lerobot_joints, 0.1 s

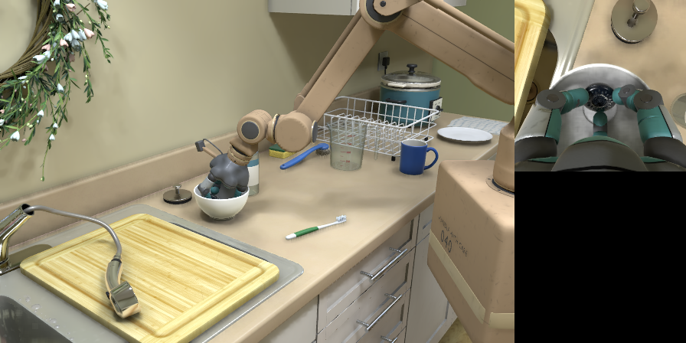R joints 19 61 147 0 61 120, 698 -232 56, 46 -16 -87, -70 -67 -25, 38, tips 0 -29 117, 26 15 118, -26 15 118. Torso joints 268. Camera 579 996 565, 1 -94 -34, -100 -1 0
{"j1.pos": 19.2, "j2.pos": 61.3, "j3.pos": 147.3, "j4.pos": 0.3, "j5.pos": 60.9, "j6.pos": 119.9, "grip.pos": 29, "thumb_x.pos": 0.0, "thumb_y.pos": -28.8, "thumb_z.pos": 117.4, "index_x.pos": 25.8, "index_y.pos": 14.9, "index_z.pos": 118.0, "middle_x.pos": -25.9, "middle_y.pos": 14.9, "middle_z.pos": 117.9, "t1.pos": 268.5}

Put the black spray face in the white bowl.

{"j1.pos": 19.2, "j2.pos": 61.7, "j3.pos": 147.6, "j4.pos": 0.3, "j5.pos": 61.0, "j6.pos": 119.9, "grip.pos": 18, "thumb_x.pos": 0.0, "thumb_y.pos": -25.8, "thumb_z.pos": 116.4, "index_x.pos": 18.8, "index_y.pos": 10.9, "index_z.pos": 114.0, "middle_x.pos": -19.9, "middle_y.pos": 10.9, "middle_z.pos": 114.9, "t1.pos": 268.5}
